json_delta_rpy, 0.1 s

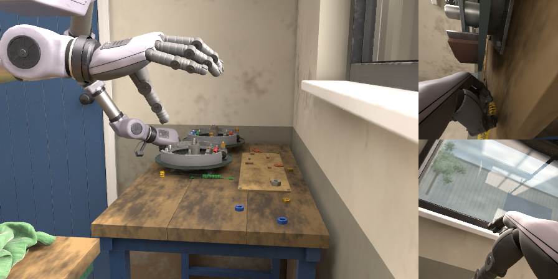R 381 -255 310, 70 26 -67, 71 -17 68, 96, tips 15 -12 123, 26 105 124, 5 106 125, -16 106 122, -40 102 103. L 177 635 9, 12 76 -64, -98 -1 -19, 15, tips 14 -26 123, 22 -68 126, 5 -44 73, -11 -40 64, -27 -38 58. Base. Camera 478 -824 346, -11 98 -19, 99 11 0

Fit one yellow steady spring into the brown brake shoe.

{"left": {"grip": 0.19, "thumb": {"thumb_x": 1.5, "thumb_y": 0.5, "thumb_z": 0.6}, "index": {"index_x": 0.4, "index_y": 1.0, "index_z": -0.1}}}
